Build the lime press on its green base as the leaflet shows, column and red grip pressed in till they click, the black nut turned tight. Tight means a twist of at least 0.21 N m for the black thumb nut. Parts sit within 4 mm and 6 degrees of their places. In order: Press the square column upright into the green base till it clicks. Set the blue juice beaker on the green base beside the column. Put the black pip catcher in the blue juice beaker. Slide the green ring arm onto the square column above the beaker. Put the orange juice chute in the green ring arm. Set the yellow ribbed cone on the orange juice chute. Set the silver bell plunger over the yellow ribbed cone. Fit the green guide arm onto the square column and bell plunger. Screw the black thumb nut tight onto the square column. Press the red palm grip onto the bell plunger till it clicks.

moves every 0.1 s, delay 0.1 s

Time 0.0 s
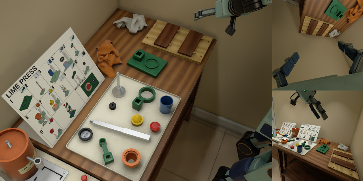C552 R576683486486574566402496483138e644577400

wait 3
Re503500504
hold
hold
Re503500504
hold
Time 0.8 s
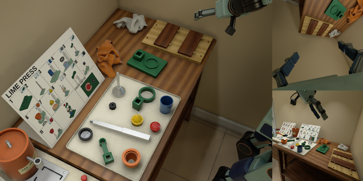C552 R576683486486574566402496483138e644577402

hold
hold
B504500500
B516502500
B528503500
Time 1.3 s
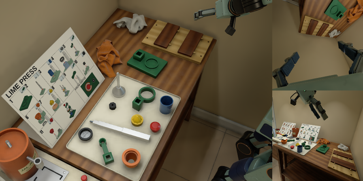C552 R576682486485573566402496483138e645577403

B532503500
B525502500
B511501500
hold
hold
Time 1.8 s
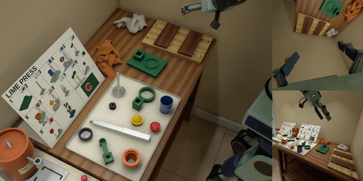C552 R565683494486574566402497483138e634577410

hold
hold
hold
R494505494499504501460
R487512487498509502460
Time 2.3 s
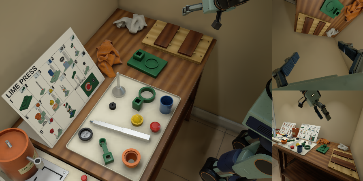C552 R565683493486573566402496483138e635577410

R481517480497513503460
R479520473496516503460
R481521467496518504460
R484522463496518504460
R486521461495518504460
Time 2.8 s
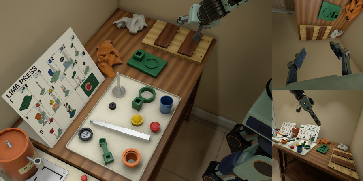C552 R556692481499576565401490509084e618578412

R486521461495518504470
R483521464495518504500
R480521468495517504500
R476521471495517504500
R474521474496518503500
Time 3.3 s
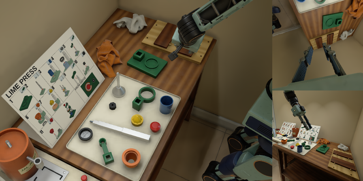C552 R547703461514581556411485543040e599583411

R471521476496518504500
R471521478495518504500
R471520478495518504500
R470520479496518504500
R470521477496518505500
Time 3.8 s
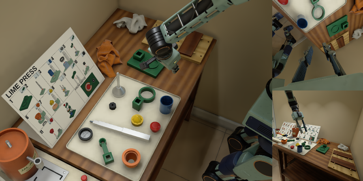C552 R532714448526586543432484572040e579594412

R470521477496518505500
R471519479496517504500
R469520478495518504500
R469521478495518505500
R471520479496518505500
